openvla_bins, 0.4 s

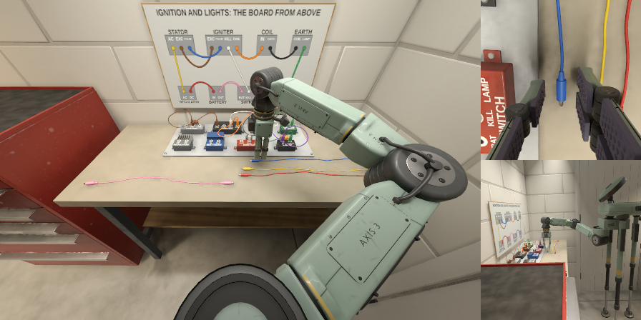R 73 -31 603, 0 73 68, 4 68 -73, 30. Base. Head 0 43. Camera 440, 0 -73 -68

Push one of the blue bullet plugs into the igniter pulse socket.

128 144 143 128 128 128 40 128 128 128 128 128
